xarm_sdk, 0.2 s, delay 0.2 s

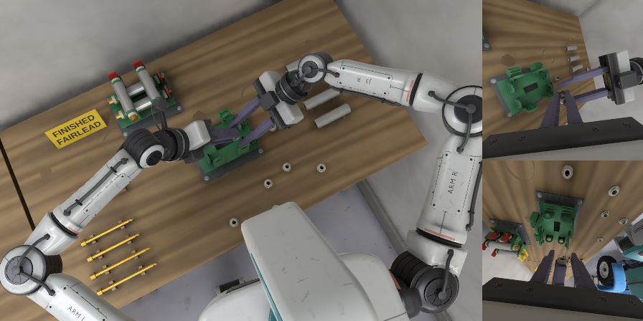R 480 -32 166, -12 70 -70, -99 -17 0, 42. L 478 -8 182, 11 -69 -71, -5 -72 69, 14. Base. Camera 187 57 1128, 23 -7 -97, -32 -95 -1
right.set_servo_cartesian([480.4, -32.3, 166.4, -179.8, 45.2, -80.4])
right.set_gripper_position(279)
left.set_servo_cartesian([478.3, -8.1, 182.4, 135.8, -6.4, 2.5])
left.set_gripper_position(96)
base.move(0.0, 0.0, 0.0)

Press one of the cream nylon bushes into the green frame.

right.set_servo_cartesian([479.9, -32.0, 166.5, -179.7, 45.3, -80.3])
right.set_gripper_position(14)
left.set_servo_cartesian([478.1, -8.1, 182.5, 135.7, -6.4, 2.5])
left.set_gripper_position(0)
